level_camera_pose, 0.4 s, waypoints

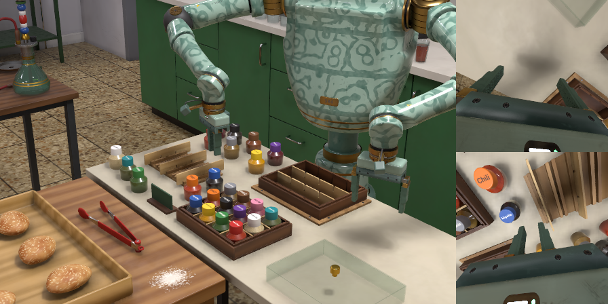R -42 807 1819, 1 100 0, -45 0 89, 26. L 370 797 1470, 0 100 0, -86 0 50, 110. Base. Camera 916, 0 41 91, 100 0 0
R489702705501600500455500589026 L593699617500600500414500550110 B500500500

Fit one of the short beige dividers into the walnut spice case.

R478708709501600501439500579026
